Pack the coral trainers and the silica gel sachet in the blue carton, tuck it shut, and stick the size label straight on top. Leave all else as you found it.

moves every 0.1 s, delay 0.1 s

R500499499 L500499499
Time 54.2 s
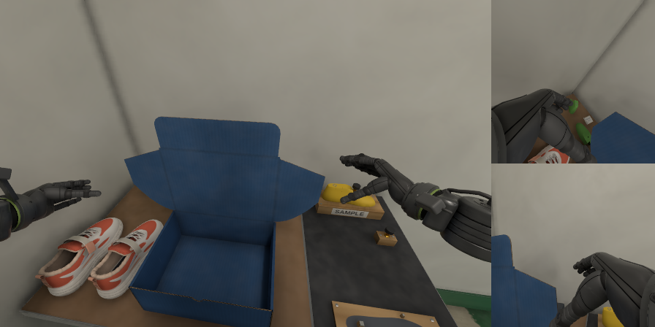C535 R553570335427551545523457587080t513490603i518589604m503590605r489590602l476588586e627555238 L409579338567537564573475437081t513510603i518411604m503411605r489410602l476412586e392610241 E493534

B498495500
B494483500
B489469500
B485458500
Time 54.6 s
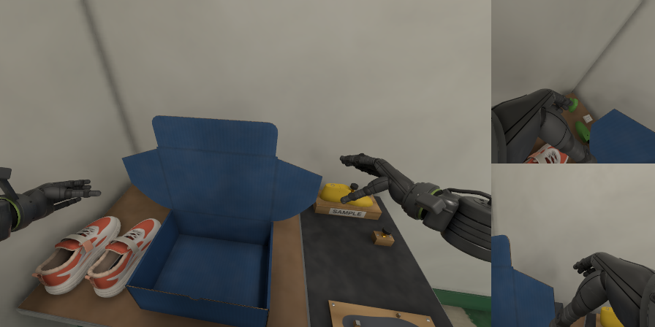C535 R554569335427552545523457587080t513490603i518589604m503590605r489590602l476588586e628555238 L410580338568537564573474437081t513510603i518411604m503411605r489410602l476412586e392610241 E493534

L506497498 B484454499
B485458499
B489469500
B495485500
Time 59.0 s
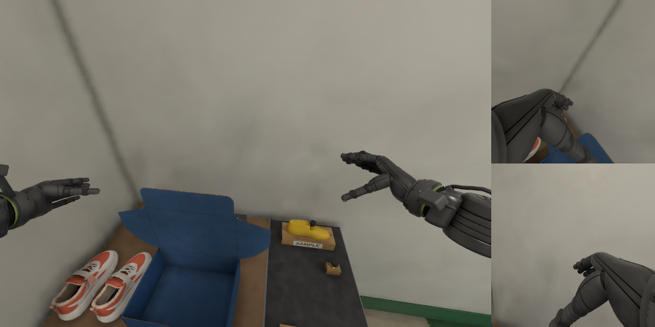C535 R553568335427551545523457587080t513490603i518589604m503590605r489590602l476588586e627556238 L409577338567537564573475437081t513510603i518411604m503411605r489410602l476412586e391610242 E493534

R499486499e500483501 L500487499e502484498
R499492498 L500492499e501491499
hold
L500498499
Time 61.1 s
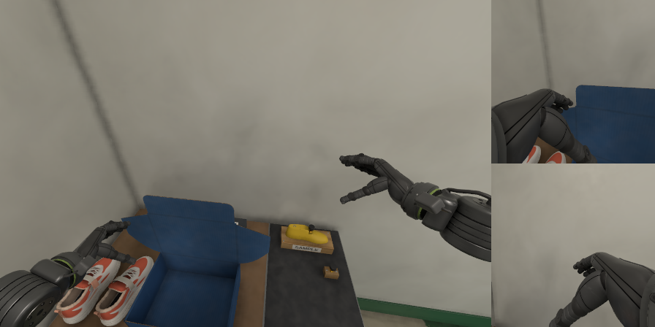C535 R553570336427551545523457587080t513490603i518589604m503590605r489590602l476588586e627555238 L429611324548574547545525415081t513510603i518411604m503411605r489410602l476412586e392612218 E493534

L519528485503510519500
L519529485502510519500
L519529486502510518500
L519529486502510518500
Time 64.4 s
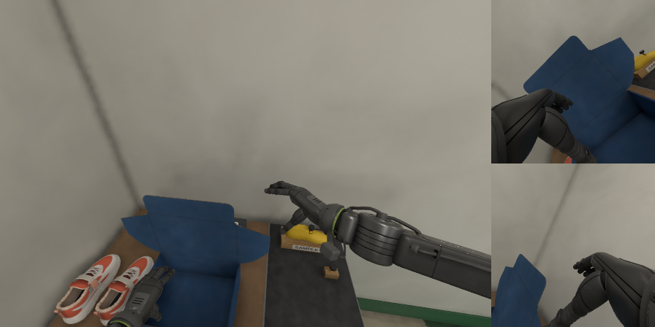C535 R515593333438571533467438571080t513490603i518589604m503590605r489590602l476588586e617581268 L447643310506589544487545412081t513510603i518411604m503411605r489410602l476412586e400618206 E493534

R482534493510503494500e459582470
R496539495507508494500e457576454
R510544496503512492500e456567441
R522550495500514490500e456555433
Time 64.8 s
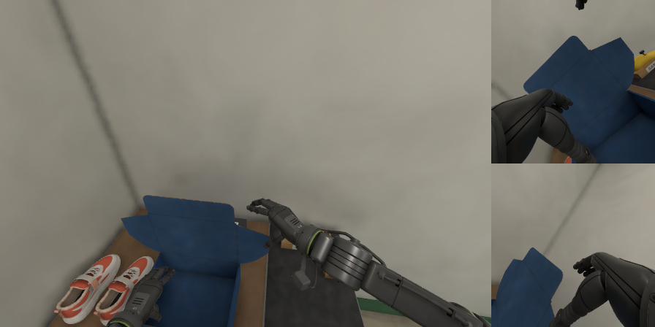C535 R507605331443571542463432564080t513490603i518589604m503590605r489590602l476588586e604609261 L447643310507589544487545412081t513510603i518411604m503411605r489410602l476412586e401618206 E493534

R531554492497515487500e457542429
R536557487494515486500e459530429
R538556482492514485500e462519433
R537552479491512486500e466511441
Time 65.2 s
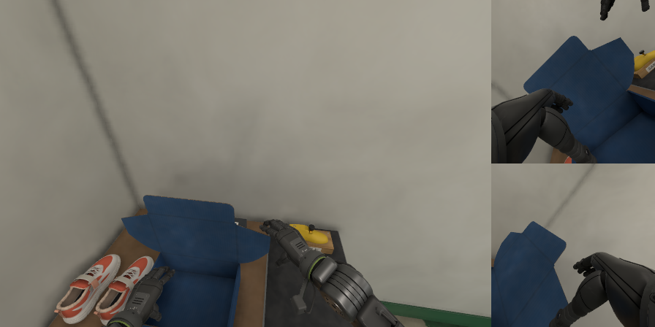C535 R519626329464579549466440573080t513490603i518589604m503590605r489590602l476588586e586626231 L447643310507589544487545412081t513510603i518411604m503411605r489410602l476412586e401618207 E493534

R533544479492510487500e472505451
R526534481493507490500e478502463
R517522486495505493500e485500476
R509511492e491500488
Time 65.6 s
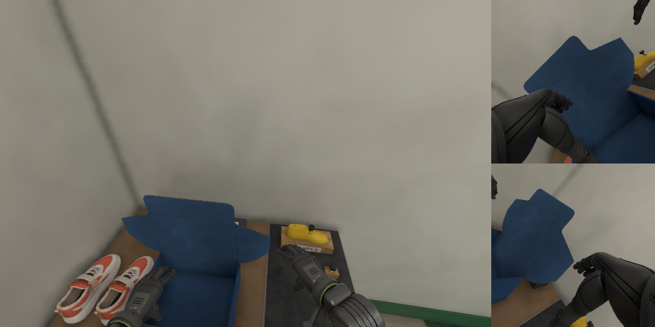C535 R531641322480588544467452581080t513490603i518589604m503590605r489590602l476588586e578627217 L447643310507589545487545412081t513510603i518411604m503411605r489410602l476412586e401618207 E493534

hold
hold
hold
hold
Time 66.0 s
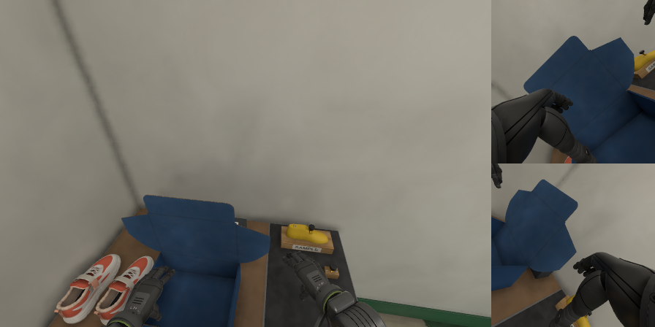C535 R532643320483589542467454583080t513490603i518589604m503590605r489590602l476588586e577627216 L447642310507589545487545412081t513510603i518411604m503411605r489410602l476412586e401618207 E493534

hold
R500499499
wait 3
E512509
E539528
E572552
E596570
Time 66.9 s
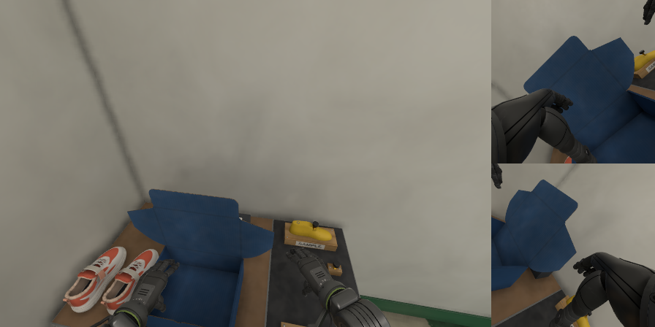C538 R540641317487589544475454585080t513490603i518589604m503590605r489590602l476588586e576626209 L455641315510589544480545413081t513510603i518411604m503411605r489410602l476412586e399616216 E498538

E603575
E588564
E557542
hold
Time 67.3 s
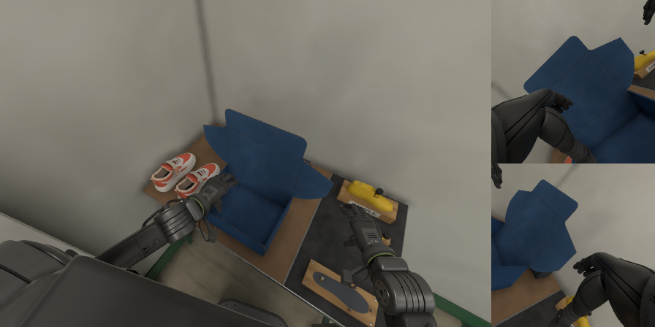C554 R570635300503589546507454589080t513490603i518589604m503590605r489590602l476588586e565620186 L489635328525589537450545426081t513510603i518411604m503411605r489410602l476412586e402610255 E519553

hold
hold
R500499499
hold
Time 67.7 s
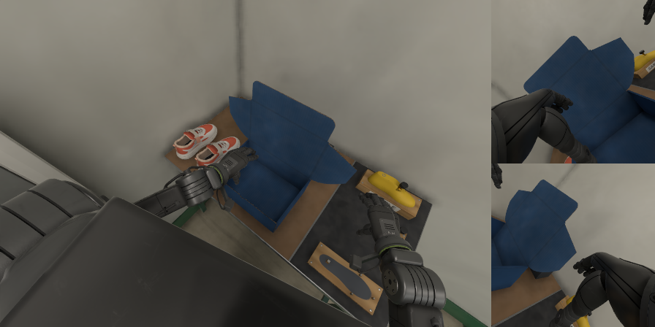C558 R576634293508589545515454588080t513490603i518589604m503590605r489590602l476588586e560618181 L499634329529589535443545431081t513510603i518411604m503411605r489410602l476412586e405609266 E525557

hold
L492504506498494497500
L485510513496487495500
L480514518494482493500
L478515519493481493500
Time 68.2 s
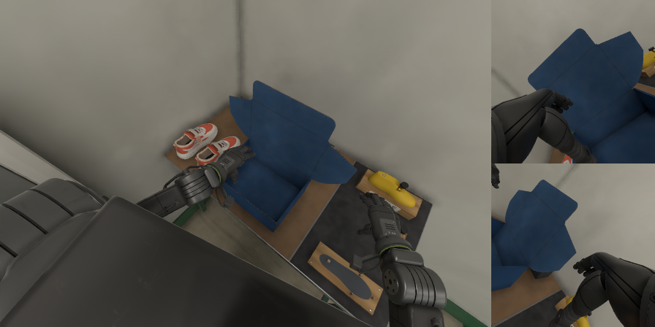C558 R576634293508589545515454588080t513490603i518589604m503590605r489590602l476588586e560618181 L496636332529589534451545425081t513510603i518411604m503411605r489410602l476412586e406610263 E525557

L477515520493480493500
L476515521493480494500e514509486
L476515522493480493500
L476515523493480493500
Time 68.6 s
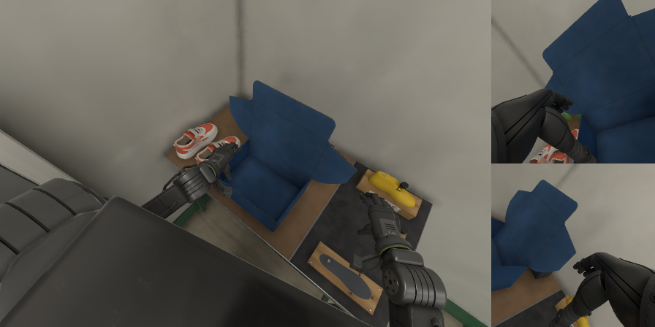C558 R576634293508589545515454588080t513490603i518589604m503590605r489590602l476588586e560618181 L488641340529590533474541413081t513510603i518411604m503411605r489410602l476412586e410613257 E525557

L476516523493480493500
L477516523493480493500
L477516523493480493500
L477516524493480494500
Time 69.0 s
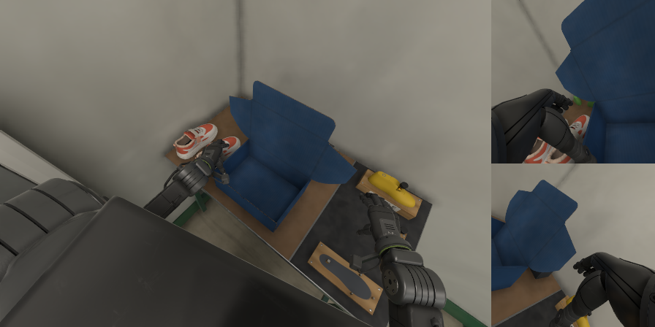C558 R576634293508589545515454588080t513490603i518589604m503590605r489590602l476588586e560618181 L480647348530590532499534406081t513510603i518411604m503411605r489410602l476412586e416617254 E525557

L476517524493480494500
L477517524493480493500e520509508
L477518524493481493500
L477518524493481493500
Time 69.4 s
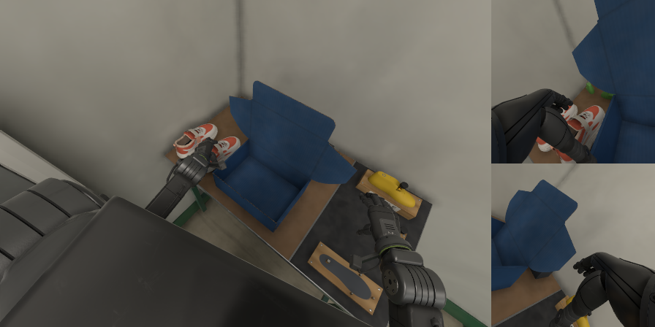C558 R576634293508589545515454588080t513490603i518589604m503590605r489590602l476588586e560618181 L471653356530590531524524406081t513510603i518411604m503411605r489410602l476412586e423620256 E525557

L477518524493480494500
L479518524493480494500
L480519523493480494500
L480519523493480493500
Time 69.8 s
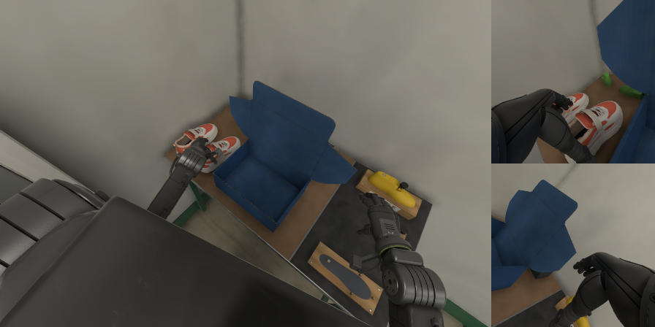C558 R576634293508589545515454588080t513490603i518589604m503590605r489590602l476588586e560618181 L463661366530590530549512414081t513510603i518411604m503411605r489410602l476412586e433624262 E525557

L480520523493481493500
L481519521493482494500
L487513514495487496500
hold
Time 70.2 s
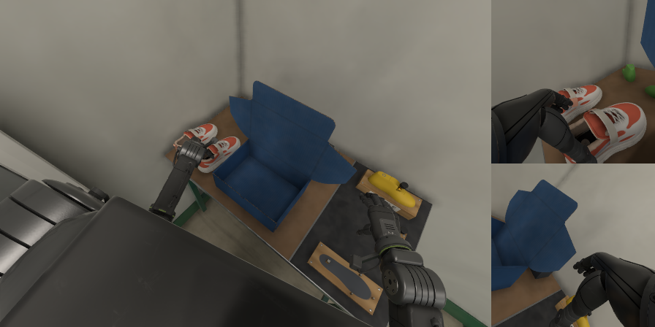C558 R576634293508589545515454588080t513490603i518589604m503590605r489590602l476588586e560618180 L457667373531590529566502425081t513510603i518411604m503411605r489410602l476412586e438624268 E525557

L498501501
hold
hold
L503508502t500498501i500502501m500503500r500503500l500502501e501500504
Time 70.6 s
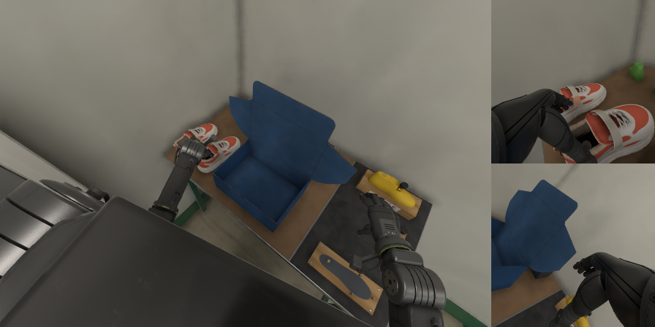C558 R576634293508589545515454588080t513490603i518589604m503590605r489590602l476588586e560618181 L456668374531590529568500427081t513510603i518411604m503411605r489410602l476412586e440624270 E525557

L506517505t500496501i500505501m500505500r500505500l500503502e499499509
L508524507t500496501m500505500r500505500e498497513
L507524507t500495500i500505500m500505500r500505500e501497513
L505522505t500494500i500505500m500505500r500505500l500503502
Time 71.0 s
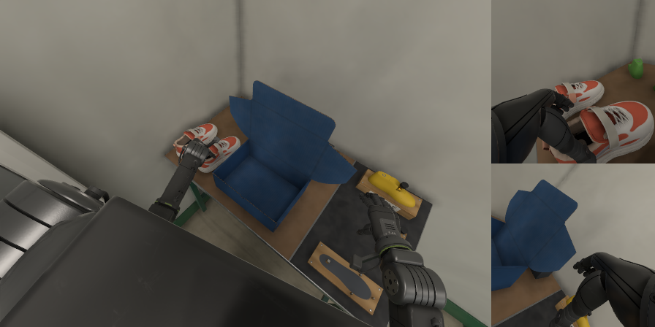C558 R576634293508589545515454588080t513490603i518589604m503590605r489590602l476588586e560618180 L458674376531591529568500427078t513506604i518416605m503415605r490415602l476415587e440624272 E525557

L504518502t500495500i500505500m500505500r500505500l500504502
L502515500t500494500i500505500m500505500r500505500
L501512499t500494500i500505500m500505500r500505500l500503501
L500508499t500494500i500505500m500505500r500505500l500503501
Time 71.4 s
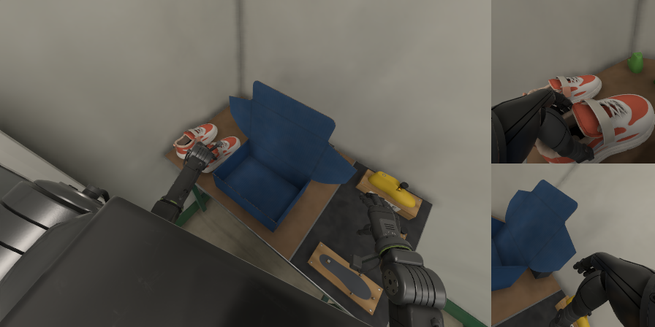C558 R576634293508589545515454588080t513490603i518589604m503590605r489590602l476588586e560618180 L459681377531591529568500427065t513500604i518422605m503421605r490421602l476419589e442623275 E525557

Lt499500500i500505500m500505500r500505500
L499502500i500505500m500505500r500505500l500505502
Li500505500m499500500r500499500l500510502
Li500505500m500499500
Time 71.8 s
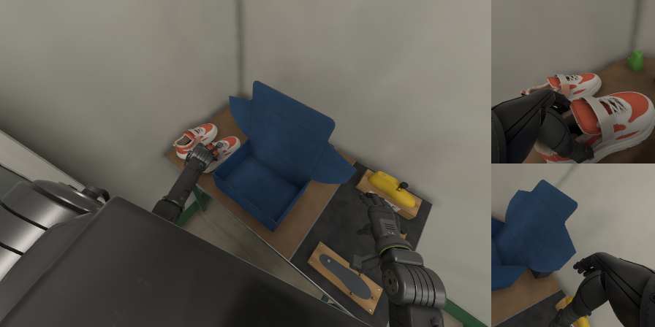C558 R576634293508589545515454588080t513490603i518589604m503590605r489590602l476588586e560618181 L459682377531590529568500427061t513500604i518428605m504426605r490426602l476423591e443623276 E525557

Lt500492501i500502500m500501500r500501500
Lt500483501i500505500m500504500r500502500l500499500
L500498498t501474499i500509499m500507499r500503500l500501500
L498490497t500474498i500510499r500503500l500501500
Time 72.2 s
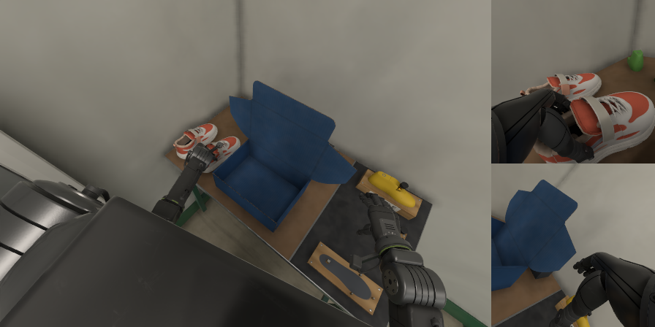C558 R576634293508589545515454588080t513490603i518589604m503590605r489590602l476588586e560618181 L459682377531590529568500427058t514499605i518430605m503427605r490426602l477427592e443623276 E525557

L495479494t500477498i500511499m500506499
L487468486t499478498m500507499r500503500l500503501
L481461477l500504501
L478454472501502500500r500503500e467497471
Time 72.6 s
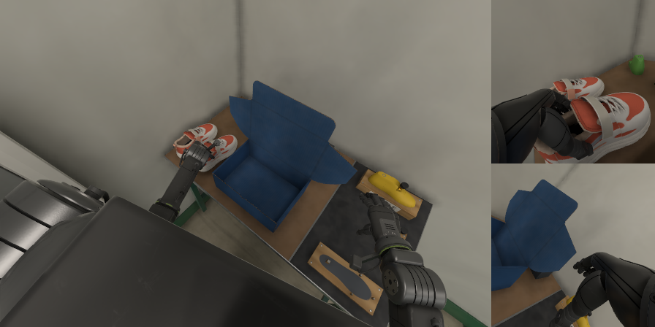C558 R576634293508589545515454588080t513490603i518589604m503590605r489590602l476588586e560618180 L457675374531591529568500427055t514496605i518430605m503427605r490426602l477428591e440624272 E525557

L480448472501504500500l500502500e463493474
L489442476500508500500e463490482
L498441480500511499500e465488490
L506450483500516499500t498478498m501506499r500503500l500503501
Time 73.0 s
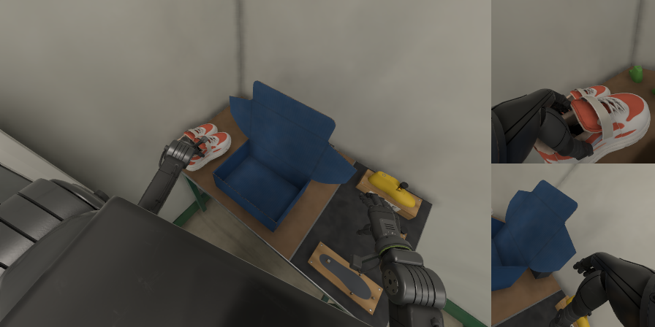C558 R576634293508589545515454588080t513490603i518589604m503590605r489590602l476588586e560618181 L451657365532591528564501424055t514497605i518430605m503428605r489427602l477428591e429622264 E525557

L512464485500519499500
L514478486500522500500
L515486487500523500500
L515491487500523500500
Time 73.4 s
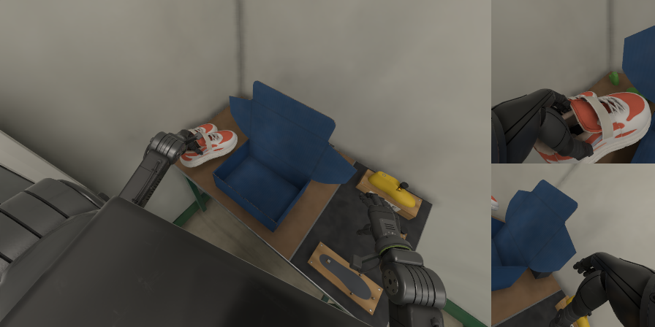C558 R576634293508589545515454588080t513490603i518589604m503590605r489590602l476588586e560618180 L455645360537591520546501411055t514497605i518430605m503428605r489427602l477428592e418618262 E525557

L516494487500523499500
L518496487500523499500t497478498r501503500l500502500
L519497486500524499500
L520498487500523500500
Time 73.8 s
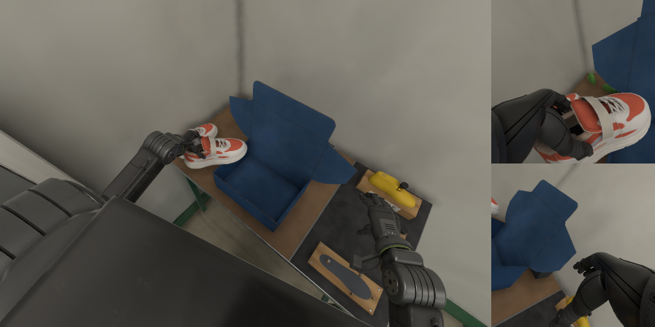C558 R576634293508589545515454588080t513490603i518589604m503590605r489590602l476588586e560618180 L461644355541591509520500402055t514497605i518430605m503428605r490427602l477428592e409612263 E525557

L522498487500523500500
L524499488500523499500
L525499488500524499500l499504501
L527499489500523499500
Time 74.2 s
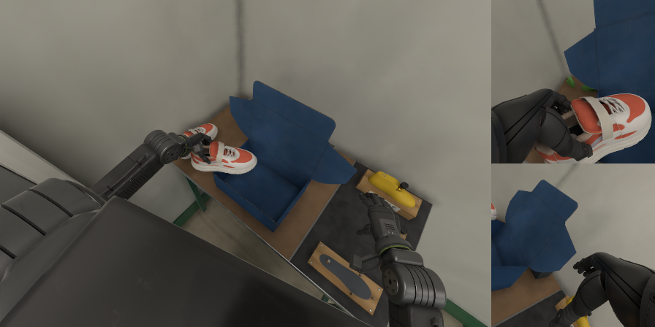C558 R576634293508589545515454588080t513490603i518589604m503590605r489590602l476588586e560618180 L469644351542591497492500400056t513497605i518430605m503428605r490427602l477428591e403607268 E525557

L530499489500523499500
L532500489500523499500
L533501490500523500500
L534501490500523500500
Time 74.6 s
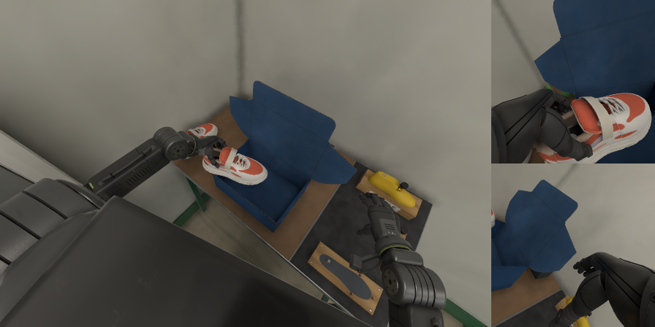C558 R576634293508589545515454588080t513490603i518589604m503590605r489590602l476588586e560618180 L480644346539591484462500408056t513497605i518430605m503428605r490427602l477428592e402603278 E525557

L535502491500523500500
L536501491500523499500
L534501491500522499500
L524500494500516499500
